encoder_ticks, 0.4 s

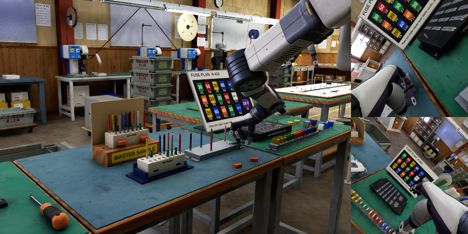R joints 10 139 -50 130 -34 3 153, 356 -472 321, 0 0 -100, 100 0 0, 96, tips 15 -12 123, 21 106 124, 4 106 125, -13 107 122, -28 104 102. L joints 56 -11 -107 67 -163 70 -98, 485 -169 17, 12 16 -98, -94 33 -6, 6, tips 17 -32 106, 18 -62 108, 7 -43 74, -10 -41 65, -22 -40 58. Torso joints 814. Base. Camera -24 963 372, 58 -79 -20, -80 -59 2
2157,3625,1479,3522,1660,2077,3788,96,15,-12,123,21,106,124,4,106,125,-13,107,122,-28,104,102,2687,1927,826,2813,189,2846,934,6,17,-32,106,18,-62,108,7,-43,74,-10,-41,65,-22,-40,58,814,0,0,2048

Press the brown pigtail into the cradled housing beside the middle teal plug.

2158,3625,1479,3522,1660,2079,3788,96,15,-12,123,21,106,124,4,106,125,-13,107,122,-28,104,102,2683,1893,802,2777,183,2863,906,6,17,-32,106,19,-62,108,7,-44,75,-10,-40,66,-21,-39,60,813,0,0,2048
